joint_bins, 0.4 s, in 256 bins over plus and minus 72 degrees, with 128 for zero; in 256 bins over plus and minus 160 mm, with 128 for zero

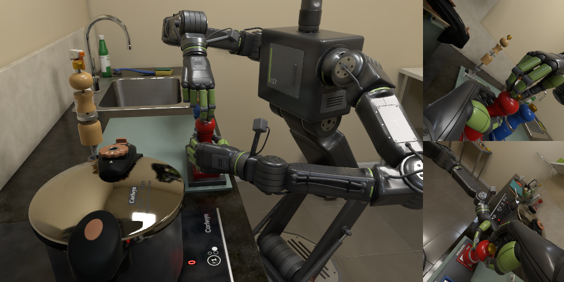R joints 101 13 -82 93 96 -65 8, 427 109 195, 0 -3 -100, 28 96 -3, 30, tips 15 24 125, 24 69 125, 6 69 126, -10 40 64, -21 39 58. L joints 25 59 -36 109 141 -34 7, 430 117 128, -26 -96 -8, -97 26 -1, 27, tips 15 -24 124, 21 -66 125, 4 -67 125, -13 -70 122, -28 -65 109. Torso joints 429. Base. Camera 747 791 487, -40 -80 -44, -89 45 0

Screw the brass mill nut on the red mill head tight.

118 110 142 87 162 92 31 80 128 128 128 128 128 128 128 128 128 128 128 130 128 128 129 128 128 128 128 128 128 128 31 128 128 128 128 128 128 128 128 128 128 128 128 128 128 128 127 128 128 128
